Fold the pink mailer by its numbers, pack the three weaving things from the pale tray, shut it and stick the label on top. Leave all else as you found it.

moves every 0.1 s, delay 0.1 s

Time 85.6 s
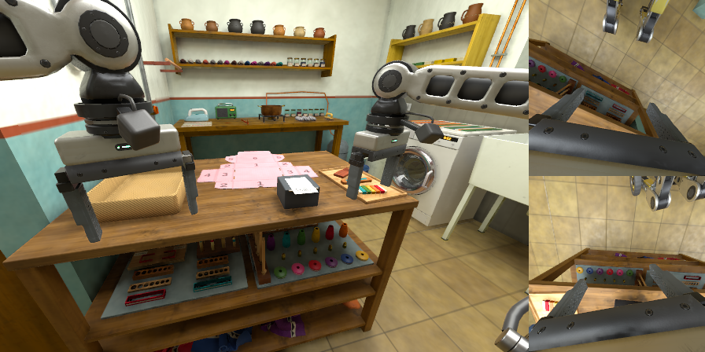C523 R556555351500600500413500450110e602511296 L457547311500600500413500450110e411504257 E470524

hold
R500498500 L500498500
R500491500e500491500 L500491500e500491500
R500483500e500482500 L500483500e500482500
R500476500e500477500 L500477500e500478500
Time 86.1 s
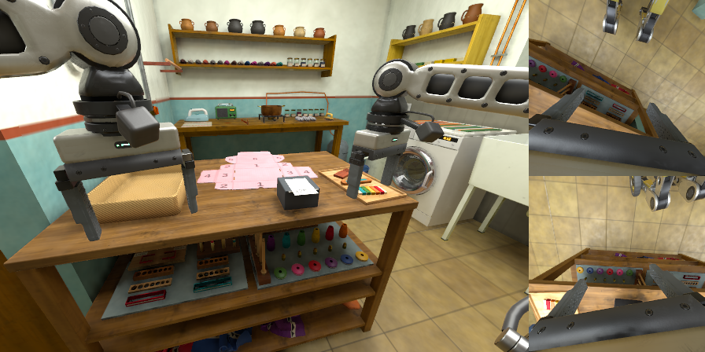C524 R556555351500600500413500450110e602512296 L457546311500600500413500450110e412505257 E470524

R500473500e499476500 L500474500e501477500
R500475500e499477500 L500475500e501477500
R500479500e500479500 L500478500e500478500
R500479500e500479500 L500479500e500479500
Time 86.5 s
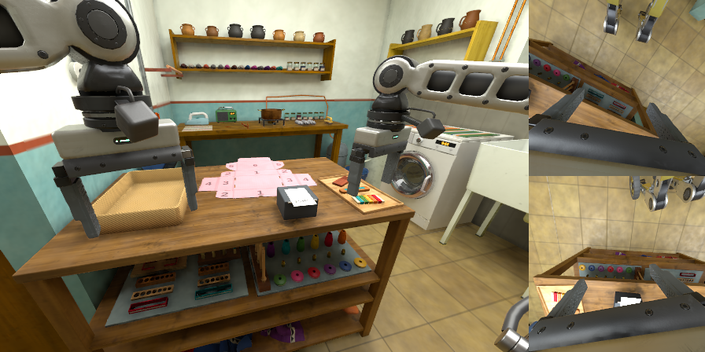C523 R556553351500600500413500450110e602511296 L457545311500600500413500450110e412504257 E470524

R500480500e500479500 L500479500e500479500
R500483500e501481500 L500482500e499480500
R500489500e502486501 L500490500e498485500
hold
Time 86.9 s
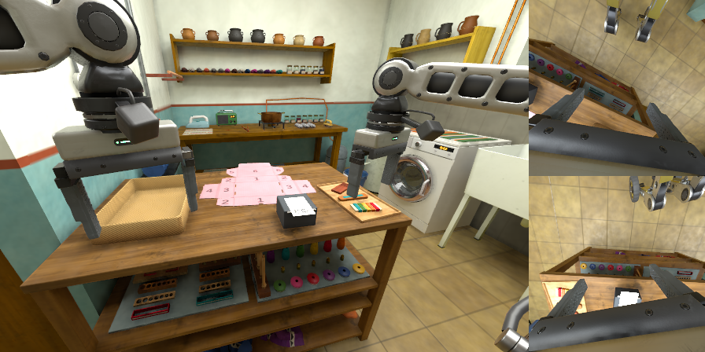C523 R556554351500600500413500450110e602511296 L457546311500600500413500450110e412504257 E470524

R500500500
hold
hold
hold
L500499500 B500500499
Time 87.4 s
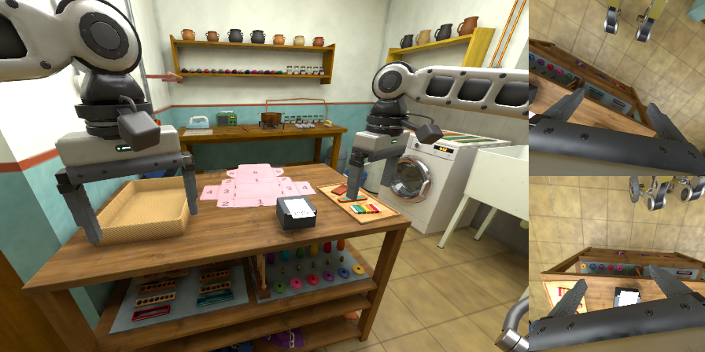C523 R556555351500600500413500450110e602511296 L457547311500600500413500450110e411504257 E470524

B501500496
B503500490
B504500484
B505500479
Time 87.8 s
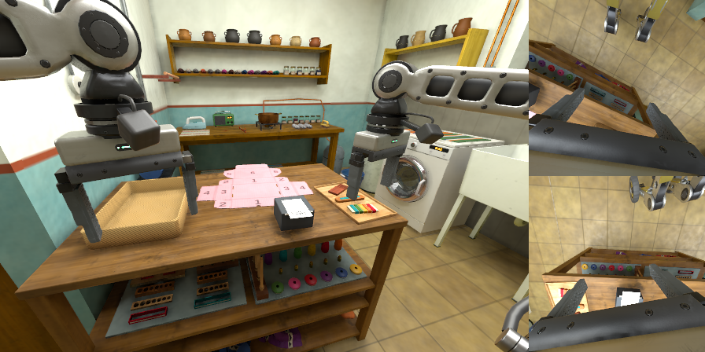C523 R556555351500600500413500450110e602511297 L457547311500600500413500450110e411504256 E470524

B507500474
B509500468
B510500463
R501500500 L501500501 B511499458
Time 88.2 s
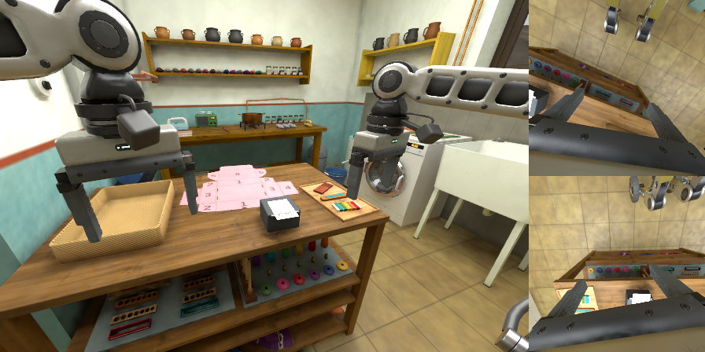C523 R556555351500600500413500450110e602511297 L457547311500600500413500450110e411504255 E470524

B512499453
B513499449
B514499445
B515499440
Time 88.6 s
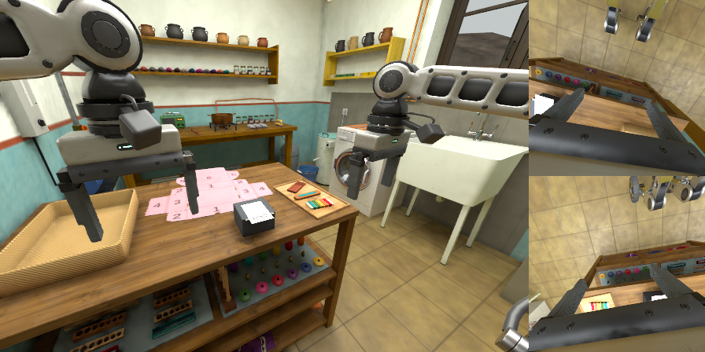C523 R557555351500600500413500450110e603511296 L457547311500600500413500450110e412504257 E470524

R501500500 B517499436
B518499433
B518499429
B519499426
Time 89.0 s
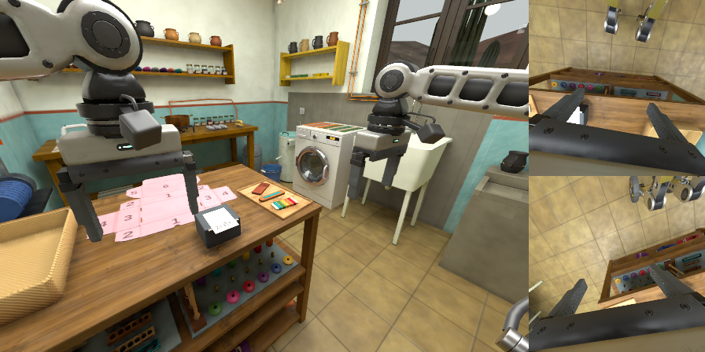C524 R557555351500600500413500450110e601511298 L457547311500600500413500450110e411504254 E470524

B520499424
B520499421
B521498419
R501500499 B521498417
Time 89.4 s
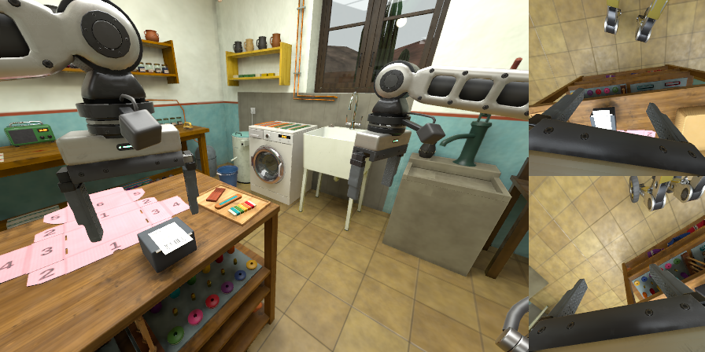C524 R557555351500600500413500450110e603511296 L457547311500600500413500450110e412504257 E470524

L501500500 B522498416
B522499415
B522499415
B522498414
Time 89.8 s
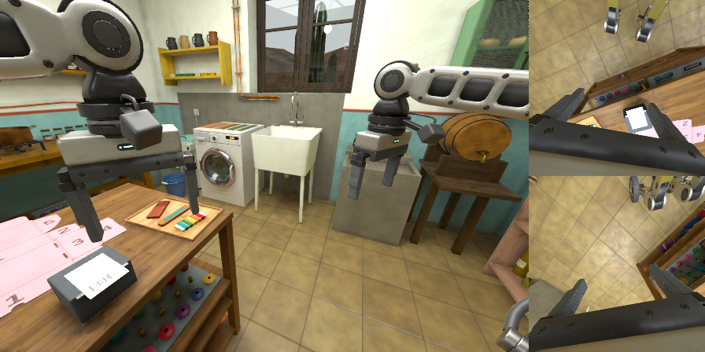C524 R557555351500600500413500450110e601511298 L457547311500600500413500450110e411504253 E470524

B522498414
B522498415
B522498416
B522498416
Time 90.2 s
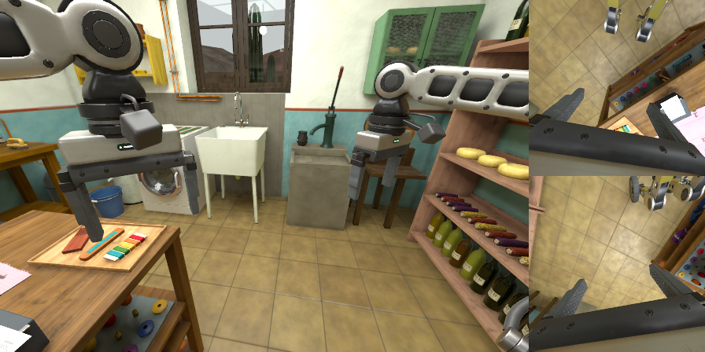C523 R557555351500600500413500450110e601511298 L457547311500600500413500450110e411504253 E470524

B521499418
B521499420
B520499422
B520498424
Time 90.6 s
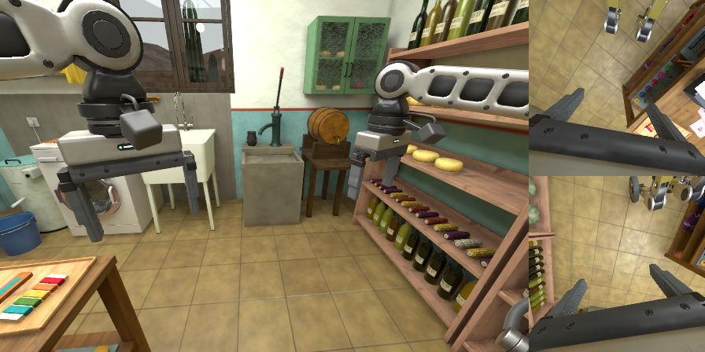C523 R557555351500600500413500450110e601511298 L457547311500600500413500450110e411504253 E470524

B519498428
L500500500 B518499431
R499500500 B517499434
B516499438
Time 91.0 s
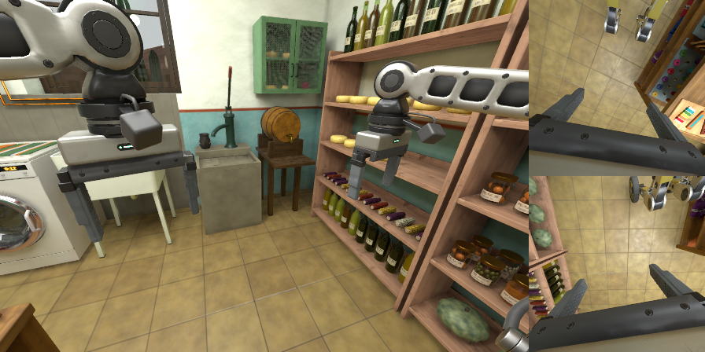C524 R557555351500600500413500450110e601511298 L457547311500600500413500450110e411504254 E470524

B515499442
B514500446
B513500450
L499500500 B511499455
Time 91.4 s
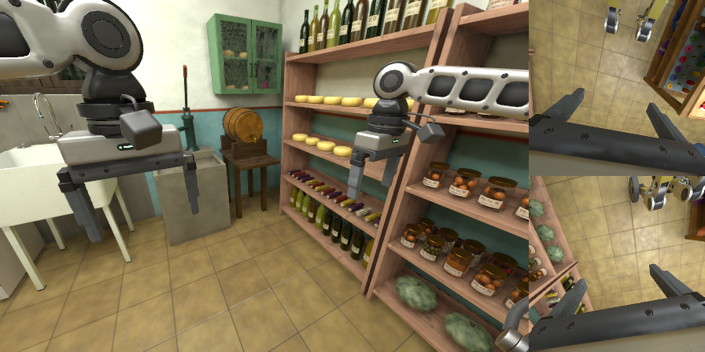C523 R557555351500600500413500450110e602511297 L457547311500600500413500450110e411504255 E470524

B510499461
R500500500 B509500466
B508500470
B506500475
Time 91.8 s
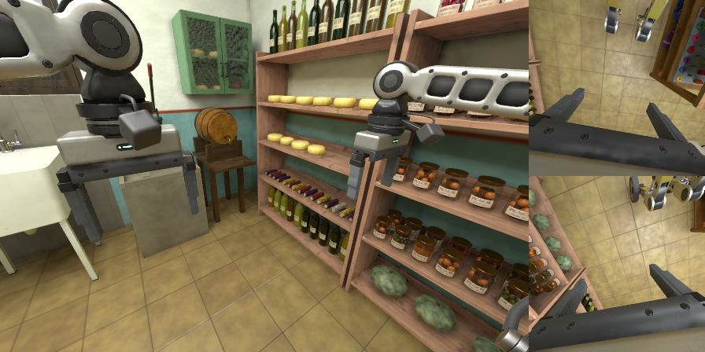C524 R557555351500600500413500450110e602511297 L457547311500600500413500450110e411504256 E470524

B505500481
R500500500 B504500487
R498500501 L499500499 B502500492
R499500501 B501500497
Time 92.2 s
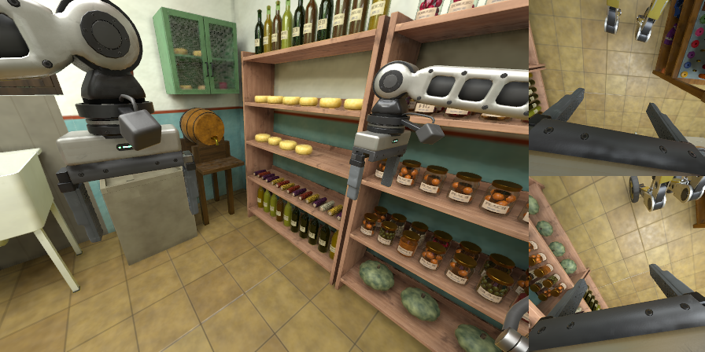C523 R557555351500600500413500450110e602511296 L457547311500600500413500450110e412504257 E470524

B505500501
B513500504
B523500506
B531500508
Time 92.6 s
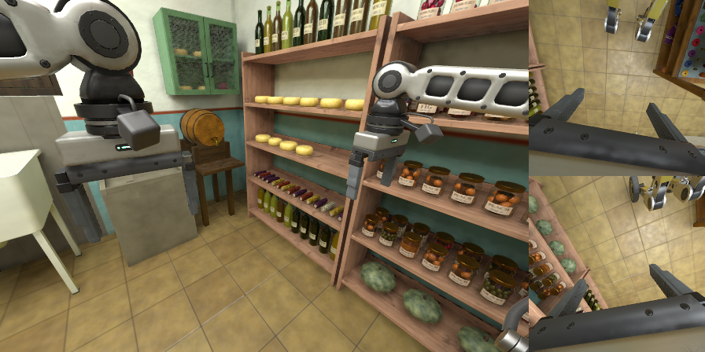C523 R556555351500600500413500450110e602511297 L457547311500600500413500450110e411504257 E470524

B538500509
B545501511
B552501512
B557501514
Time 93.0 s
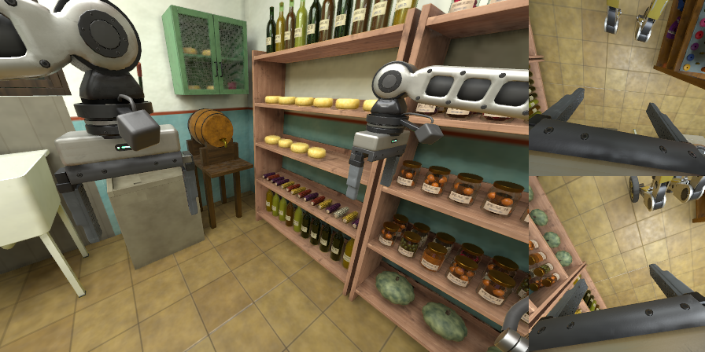C523 R556555351500600500413500450110e604511294 L457547311500600500413500450110e413504255 E470524

B561501515
B565501516
B568501517
B570501517
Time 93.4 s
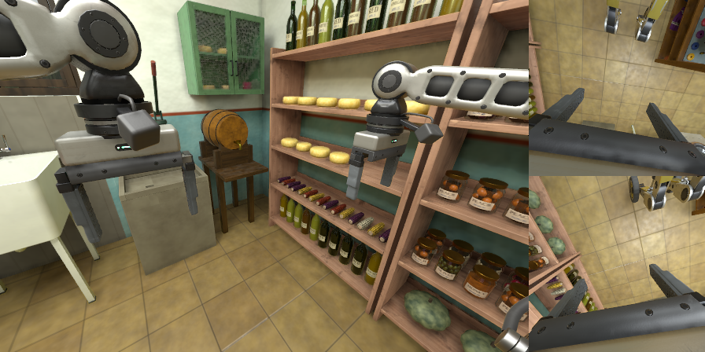C523 R556555351500600500413500450110e605511293 L457547311500600500413500450110e413504254 E470524

B570501517
B570501517
B569501517
B567501517
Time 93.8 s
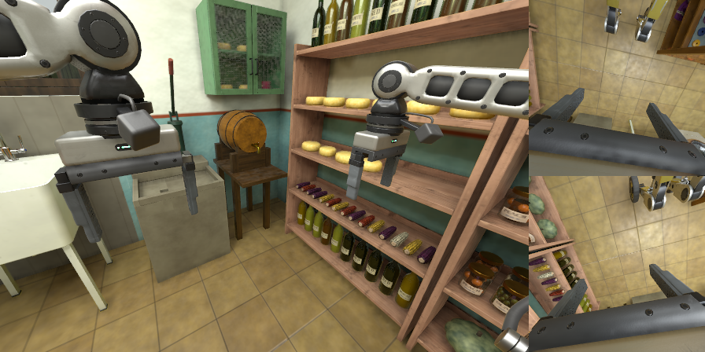C523 R556555351500600500413500450110e605511292 L457547311500600500413500450110e413504254 E470524

B563501516
B559501514
B554501513
B548500512
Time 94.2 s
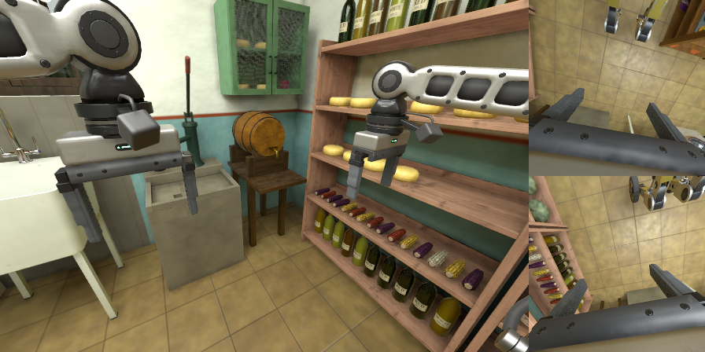C524 R556555351500600500413500450110e604511293 L457547311500600500413500450110e413504255 E470524

B541500510
B533500508
B526500507
B518500505
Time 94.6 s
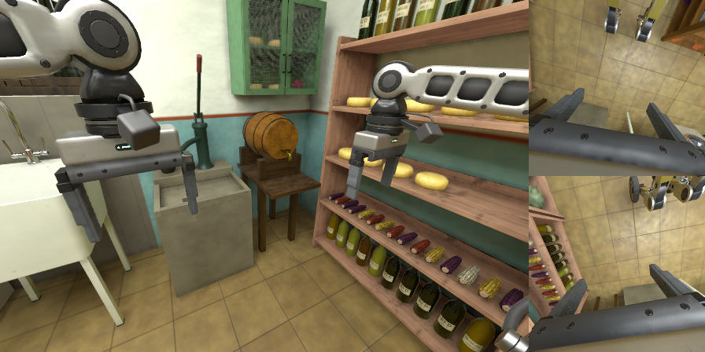C524 R556555351500600500413500450110e603511295 L457547311500600500413500450110e412504256 E470524

B509500502
B504500502
B506500508
B513501517
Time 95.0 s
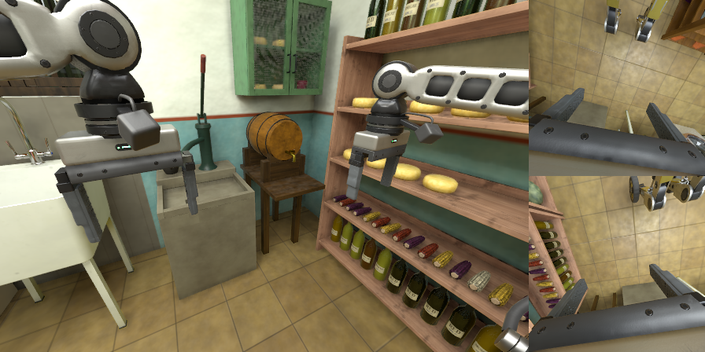C523 R556555351500600500413500450110e602511296 L457547311500600500413500450110e411504257 E470524

B521501527
R498500501 L498501501 B529501536
B536501544
B541502551
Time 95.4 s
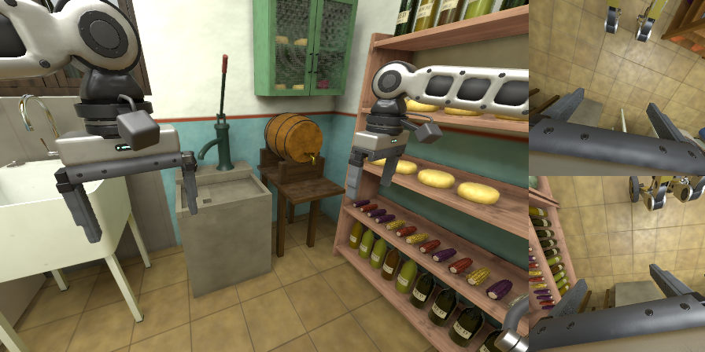C523 R556555351500600500413500450110e602511297 L457547311500600500413500450110e411504257 E470524

B546502558
R499500500 B551503564
L499500500 B555503569
B558504574
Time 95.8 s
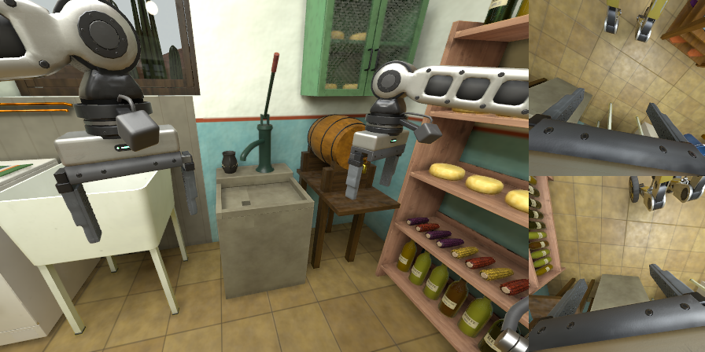C523 R556555351500600500413500450110e605510291 L457547311500600500413500450110e413504257 E470524

R499500500 B561504578
B563505580
B564505581
B564505581
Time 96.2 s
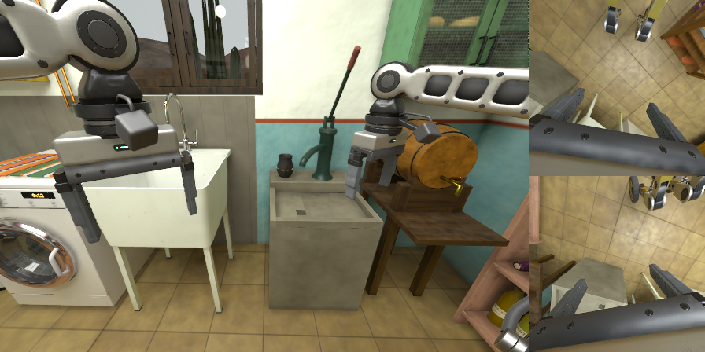C524 R556555351500600500413500450110e606510290 L457547311500600500413500450110e414504256 E470524

B564505580
B563505579
B560504576
B556504572
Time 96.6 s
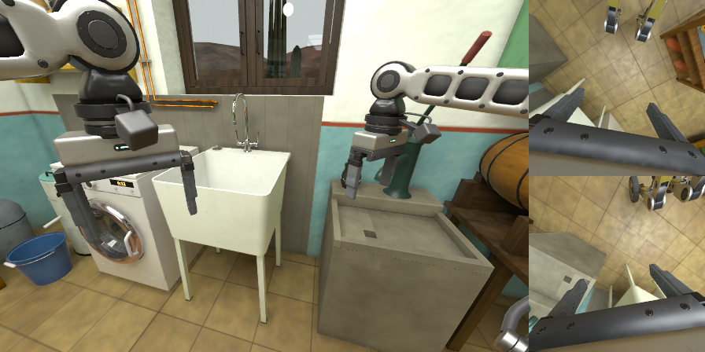C524 R556555351500600500413500450110e606510291 L457547311500600500413500450110e414504256 E470524

B553503567
B549503562
B544502556
B538502548
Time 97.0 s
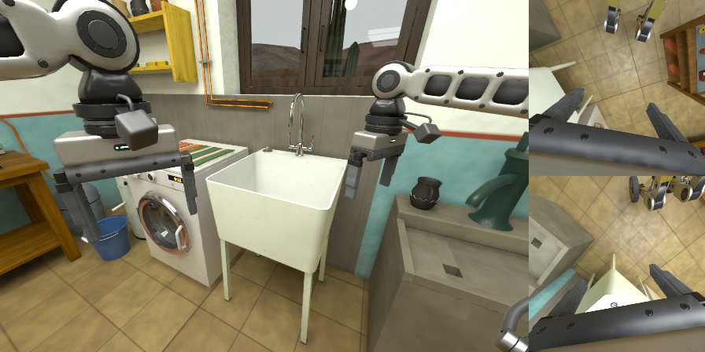C524 R556555351500600500413500450110e605510292 L457547311500600500413500450110e413504256 E470524

R501499499 B531501540
B525501532
B518500523
R501500499 L501500500 B511500514
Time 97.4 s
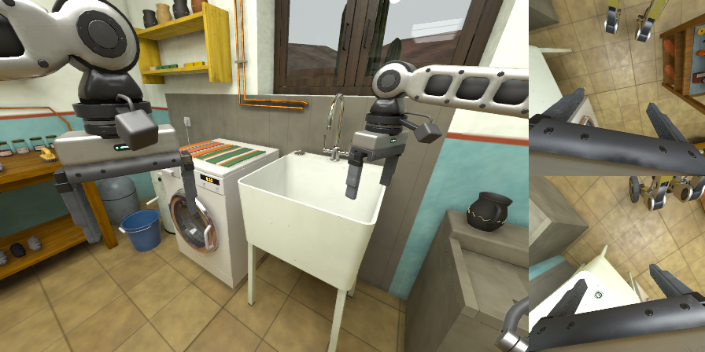C524 R556555351500600500413500450110e603510295 L457547311500600500413500450110e412504256 E470524

R502500498 L502499500
B503500502
B507500503
B513500506
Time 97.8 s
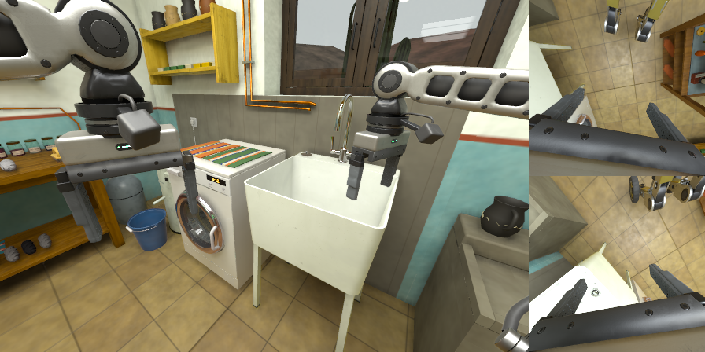C523 R556555351500600500413500450110e602511296 L457547311500600500413500450110e411504257 E470524

B518500509
R500500501 B523500512
B528500514
B532501516
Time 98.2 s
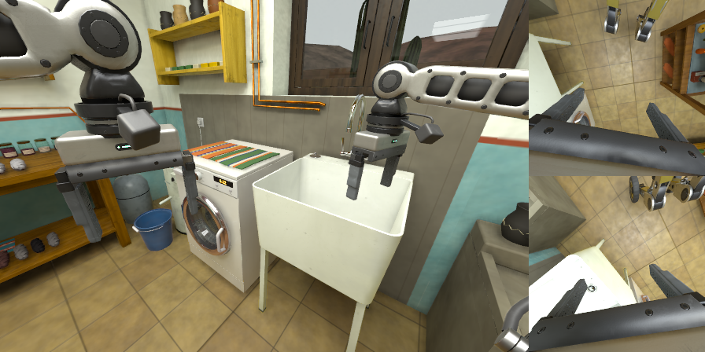C523 R556555351500600500413500450110e603511295 L457547311500600500413500450110e412504256 E470524

B536501519
B541501521
L499501500 B545501523
R499501501 B549501525
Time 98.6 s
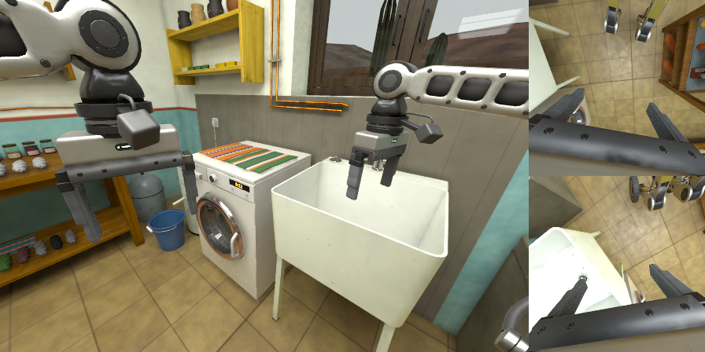C523 R556555351500600500413500450110e604511293 L457547311500600500413500450110e413504256 E470524

B552501528
B556501529
B559502530
B562502532
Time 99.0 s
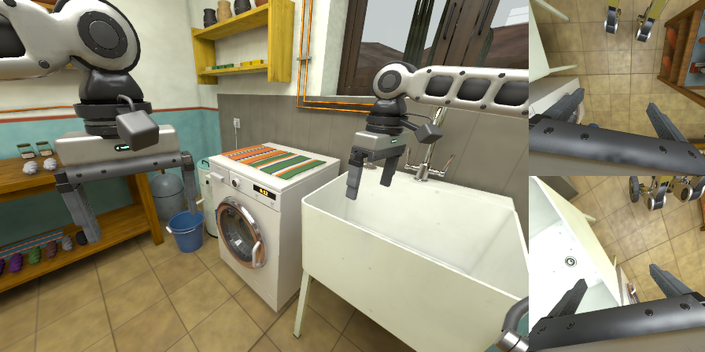C523 R556555351500600500413500450110e605511293 L457547311500600500413500450110e413504255 E470524

B564502534
B567502535
B569502536
B571503537
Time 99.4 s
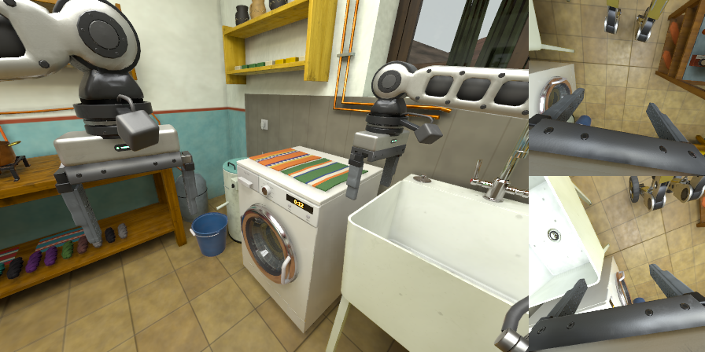C523 R556555351500600500413500450110e605511292 L457547311500600500413500450110e413504255 E470524

B572503537
B574503538
B574502538
B575502539
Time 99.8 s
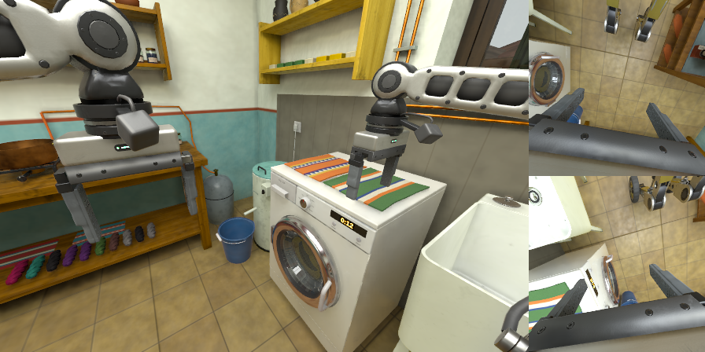C523 R556555351500600500413500450110e605511291 L457547311500600500413500450110e414504255 E470524

B575503539
B575503539
B574503538
B573502538
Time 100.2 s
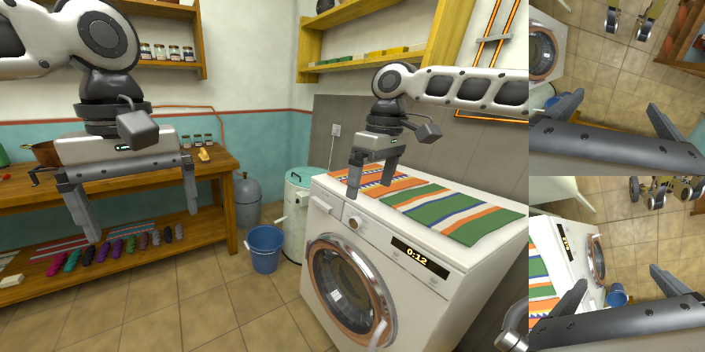C524 R556555351500600500413500450110e602511296 L457547311500600500413500450110e411504257 E470524

B572502537
B570502536
B568502535
B566502535
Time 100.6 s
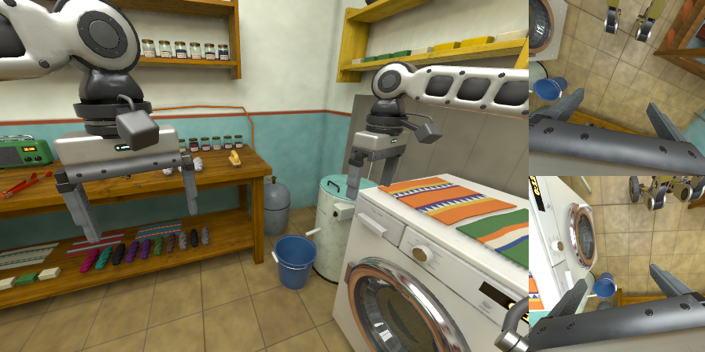C524 R556555351500600500413500450110e605511292 L457547311500600500413500450110e414504255 E470524

B564502533
B561502531
B558502530
B555502529
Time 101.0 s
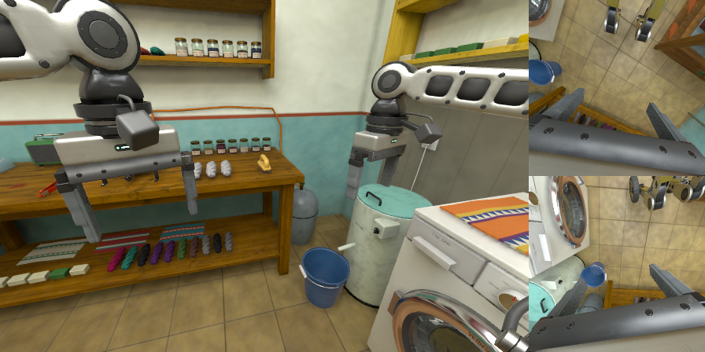C524 R556555351500600500413500450110e605511292 L457547311500600500413500450110e413504255 E470524

B551501527
B547501524
B543501522
B540501520
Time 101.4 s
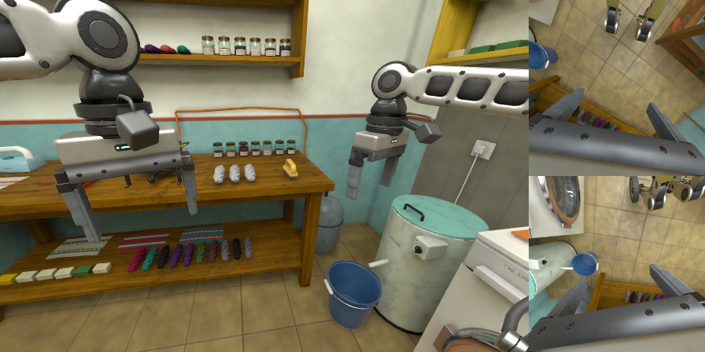C524 R556555351500600500413500450110e604511293 L457547311500600500413500450110e413504255 E470524

B535500518
L501500500 B530500516
R501499499 B525500514
B521500511
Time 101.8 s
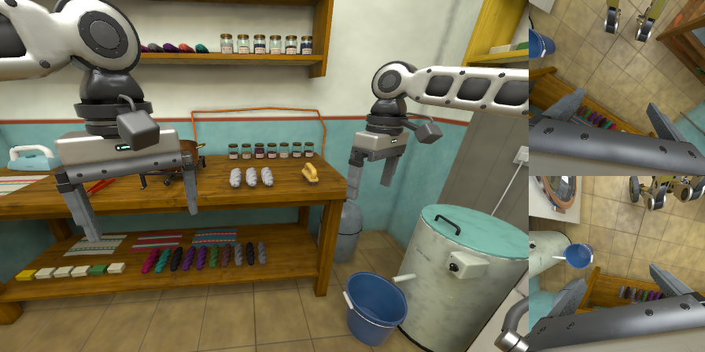C524 R556555351500600500413500450110e603511295 L457547311500600500413500450110e412504256 E470524

B516500508
B511500505
B506500503
B503500502
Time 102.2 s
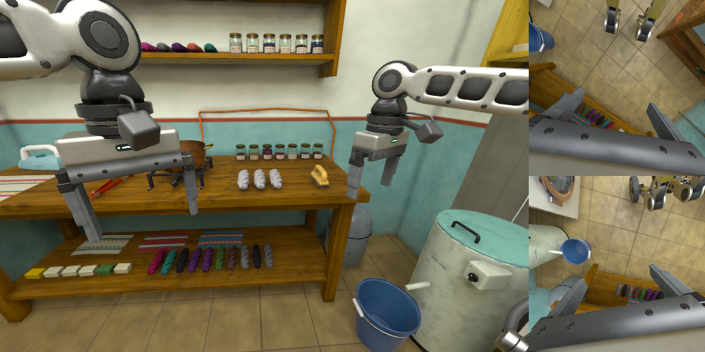C524 R556555351500600500413500450110e603511296 L457547311500600500413500450110e412504257 E470524

B505500505
B510500510
L499500501 B516501517
B522501523
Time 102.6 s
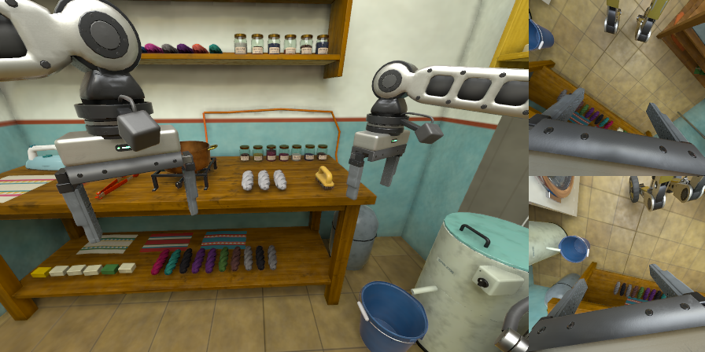C523 R556555351500600500413500450110e603511295 L457547311500600500413500450110e412504257 E470524

L499500500 B527501528
R499501501 B533501533
B538501538
B542501544
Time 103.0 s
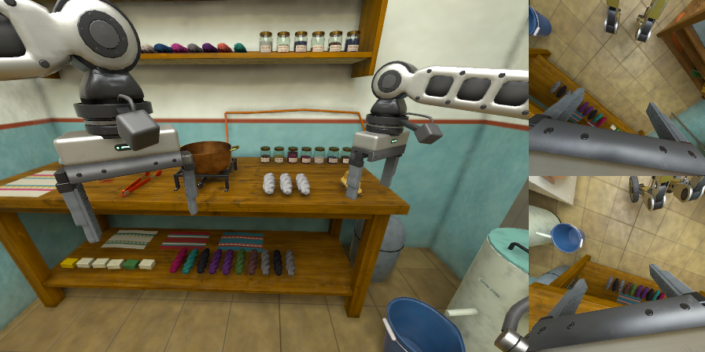C523 R556555351500600500413500450110e604511293 L457547311500600500413500450110e413504256 E470524

B546502549
B551503553
B555503557
R499500501 B559503561
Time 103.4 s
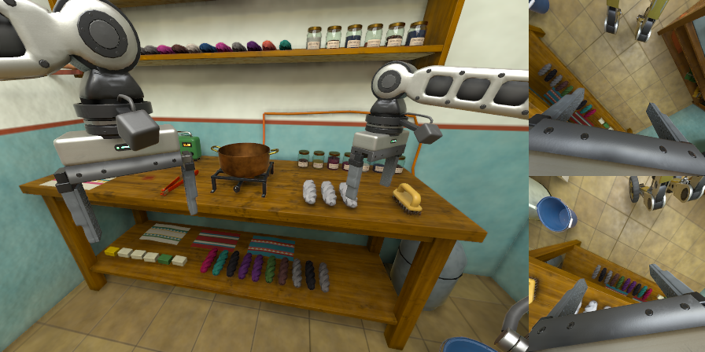C523 R556555351500600500413500450110e605511292 L457547311500600500413500450110e413504256 E470524

L499500500 B562503564
B565504567
R499500500 B567505570
B569505572
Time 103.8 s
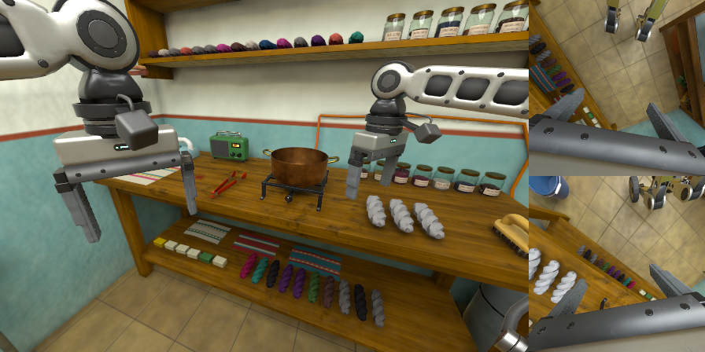C524 R556555351500600500413500450110e606510291 L457547311500600500413500450110e414504256 E470524

B571505574
B573505575
B573505576
B573505577
